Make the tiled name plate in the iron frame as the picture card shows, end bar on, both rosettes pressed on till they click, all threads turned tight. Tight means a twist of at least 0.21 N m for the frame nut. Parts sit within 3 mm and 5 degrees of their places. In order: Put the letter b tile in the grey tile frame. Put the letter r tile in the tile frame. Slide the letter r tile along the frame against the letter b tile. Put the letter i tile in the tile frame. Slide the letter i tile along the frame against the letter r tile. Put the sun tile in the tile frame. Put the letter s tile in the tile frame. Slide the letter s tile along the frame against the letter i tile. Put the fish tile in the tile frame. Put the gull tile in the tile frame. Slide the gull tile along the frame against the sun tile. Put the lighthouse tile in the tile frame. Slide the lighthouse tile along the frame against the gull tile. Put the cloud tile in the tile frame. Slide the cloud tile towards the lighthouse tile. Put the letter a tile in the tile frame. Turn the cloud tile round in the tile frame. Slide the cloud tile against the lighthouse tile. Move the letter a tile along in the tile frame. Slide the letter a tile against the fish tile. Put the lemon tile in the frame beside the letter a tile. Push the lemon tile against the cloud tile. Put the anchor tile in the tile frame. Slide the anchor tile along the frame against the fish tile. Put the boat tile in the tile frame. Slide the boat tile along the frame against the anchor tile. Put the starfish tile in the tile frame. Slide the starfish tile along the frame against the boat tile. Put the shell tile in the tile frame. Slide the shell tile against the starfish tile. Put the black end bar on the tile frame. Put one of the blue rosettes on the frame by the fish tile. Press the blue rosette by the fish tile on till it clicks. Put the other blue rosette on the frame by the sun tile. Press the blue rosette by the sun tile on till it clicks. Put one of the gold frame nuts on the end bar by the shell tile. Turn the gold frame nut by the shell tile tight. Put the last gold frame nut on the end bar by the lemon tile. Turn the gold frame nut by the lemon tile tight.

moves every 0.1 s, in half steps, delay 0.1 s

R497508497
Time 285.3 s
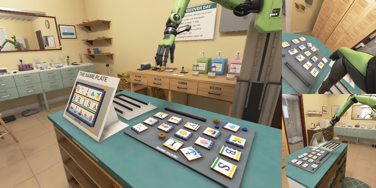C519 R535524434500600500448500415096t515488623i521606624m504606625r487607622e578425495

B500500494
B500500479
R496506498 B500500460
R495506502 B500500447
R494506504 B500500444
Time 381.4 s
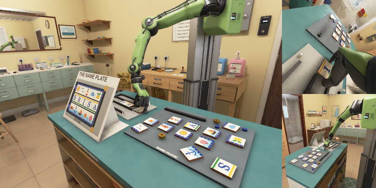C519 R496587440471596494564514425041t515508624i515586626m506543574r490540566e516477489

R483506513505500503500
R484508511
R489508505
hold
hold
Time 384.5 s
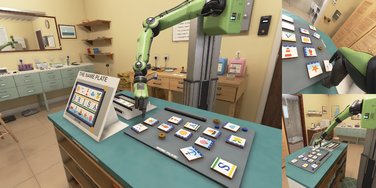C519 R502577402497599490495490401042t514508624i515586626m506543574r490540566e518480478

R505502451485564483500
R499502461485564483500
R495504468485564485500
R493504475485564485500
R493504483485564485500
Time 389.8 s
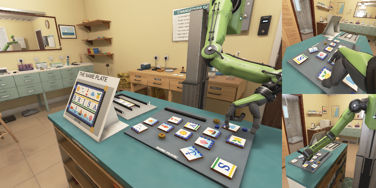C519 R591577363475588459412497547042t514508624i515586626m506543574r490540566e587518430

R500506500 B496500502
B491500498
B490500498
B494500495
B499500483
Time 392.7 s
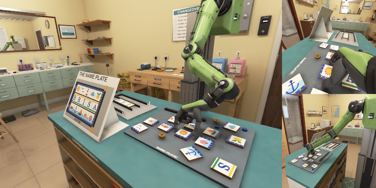C519 R542585375466587465428500569042t514508624i515586626m506543574r490540566e568517441

R502520498502500498500
R502514496
hold
Rt500499501
hold
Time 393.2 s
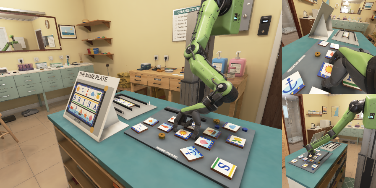C519 R542588375468589466428500569041t515508624i515586626m506543574r490540566e570517440

Ri499499500
R500512498502500500500
hold
Rt500501500i500497500
R500512498t500506500i500492500m500500498r500500498
Rt500507500i501491500m500500497r500500497
Rt499507500i500490500m500500497
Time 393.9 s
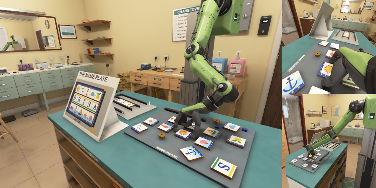C519 R543588375469589466427501569039t516510625i516586626m506543573r490540565e570517440

Rt499508499i500491499m500500497r500500497
Rt500509499i500492499m500500497r500500497
hold
Rt499510499i500492499m500500497r500500497
hold
Ri500492500m500500497r500501497
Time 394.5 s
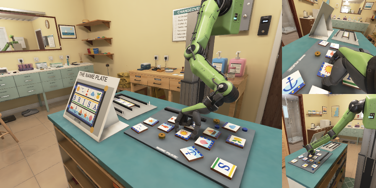C519 R543588375469589467427500569033t517513624i516580625m507543568r490540560e570517440

hold
Rm500500497r500501498
hold
hold
R500498498500500502500t499510499m500501499r500501499
R500484498500500504500
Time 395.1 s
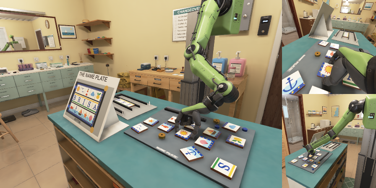C519 R543588375468589467428500569033t516513624i516579625m507543564r490542556e570517440

R500470494500498506500
R500468490498494506500
R490476470494482502500
R480488446488468498500
R473494426484454496500
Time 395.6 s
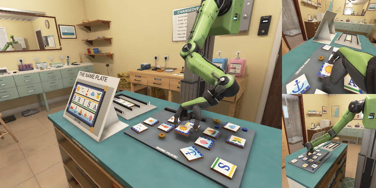C519 R541580371469587462422499562033t515514624i515580626m507544563r490543556e565516441

R475492414482442496500
R485490418482436498500
R497492430484434500500
R508496444488432502500
R512498456490432504500
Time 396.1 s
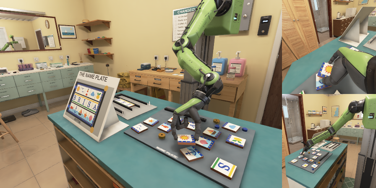C519 R537577352497581441401507514033t515514624i515580626m507544563r490543556e556510443

R518502472492432504500
R522502484494432506500
R524502498494432508500
R524502508496434508500t502509500i500491499m500501500r500501500
R522504520498434510500
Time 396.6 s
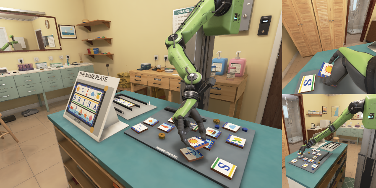C519 R543575347528578445410501455033t515514624i515580626m507544563r490543556e546504448

R520504530498434512500
R516506542498434512500
R512508554500434512500
R507510566500434514500
R501510576502434514500
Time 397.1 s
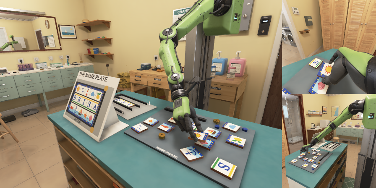C519 R548576358546582467451493413033t516514625i515579625m507545563r490543556e538497453

R493512590502434512500
R485512602502434512500
R473514614504436512500t499509499
R465512624504440510500
R457512628506448508500
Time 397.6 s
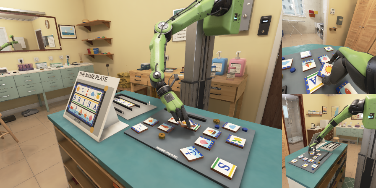C519 R544579385546588496507492401033t516514625i515579625m507545563r490543556e531489457

R451510628506454508500
R447506628508460506500
R445502626508466504500
R445498622506470502500
R449496614506474502500
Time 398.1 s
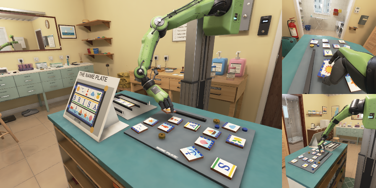C519 R531579419539590517543498410033t515514625i515579625m507545563r490543556e526482465

R461496586506482502500
R472498554504488502500
R486502524
hold
hold
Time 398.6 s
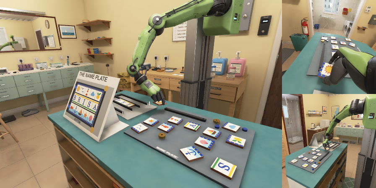C519 R524577436536590523554501416033t515514625i515579625m507545563r490543556e524478470

hold
hold
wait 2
B500500510
B500500527
B500500547
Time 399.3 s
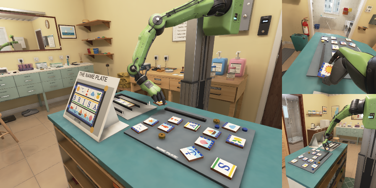C519 R525577435535590524555501417033t515514625i515579625m507545563r490543556e524478469

R500506494 B500500559
B500500563
B500500559
R498508500500500500500 B500500548
R496508501 B500500530
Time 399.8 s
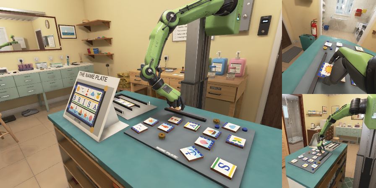C519 R545576415530590531571501429033t515514625i515579625m507545563r490543556e536478449

B498500511
R494508500 B489500500
B476500497
R491508502 B461500498
B450500498
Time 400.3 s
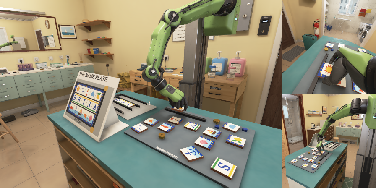C519 R544576416528590533573502432033t515514625i515579625m507545563r490543556e536478448

B441500498
B437500498
B437500498
B440500498
B448500498
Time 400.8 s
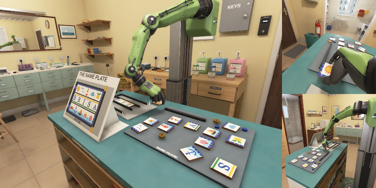C519 R520576438529590532573501431033t515514625i515579625m507545563r490543556e514478468

B459500499
B473500499
B487500500
hold
hold
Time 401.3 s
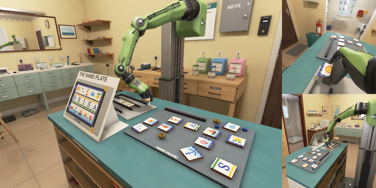C519 R507576449529590531572500431033t515514625i515579625m507545563r490543556e500478481

hold
hold
hold
hold
R499508496
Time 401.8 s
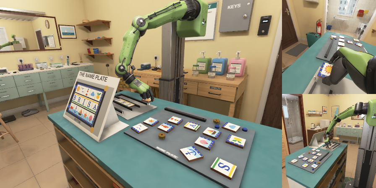C519 R508576448529590532573501431033t515514625i515579625m507545563r490543556e500478480

hold
hold
hold
R498530500495508503500
R501550502492514506500
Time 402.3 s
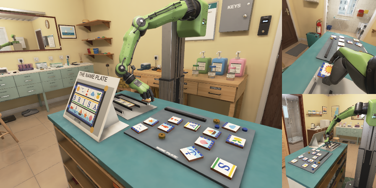C519 R508577448529590531572501431033t515514625i515579625m507545563r490543556e500478480

R503552503490512508500
R500544500489506510500
R497536497491502510500
R497530497492500508500
R497524495494500507500
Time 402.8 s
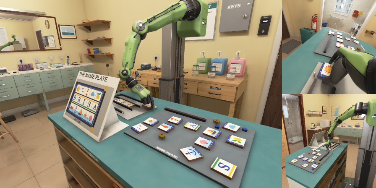C519 R509586448524595522567500426033t515514625i515579625m507545563r490543556e500483486

R497518495497500505500
hold
R497510497
hold
hold
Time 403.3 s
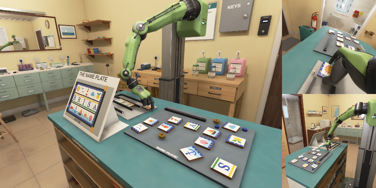C519 R508588448521596520567500426033t515514625i515579625m507545563r490543556e500484486

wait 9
R497510497t501507499i501493499
Rt500502500i500498500
Rt500499500i500501500
Rt500498500i500502500
Rt500497500i500503500
Rt500496500i500504500
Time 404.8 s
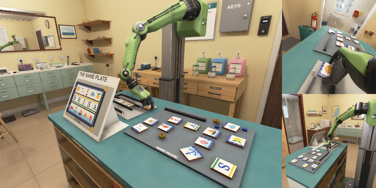C519 R508588448521596520567500426036t515512625i515581625m507545563r490543556e500484486

Rt500496500i500504500m500499505r500498504
Rm500500506r500497506
R499508498m500500506r500497507
R501506494504498507500m500500506r500499506
R504504493509498513500m500499505r500500504
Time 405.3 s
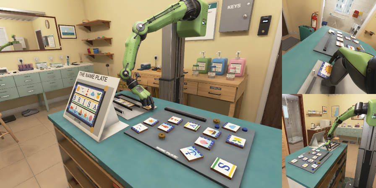C519 R508588448521596520567500426042t515508625i515585625m507545569r490540561e500484486

R503504497514508510500
R502506500518520502500r500500501
R497506505519524498500m500500501r500500501
R491506510515520497500
R487508513509514496500
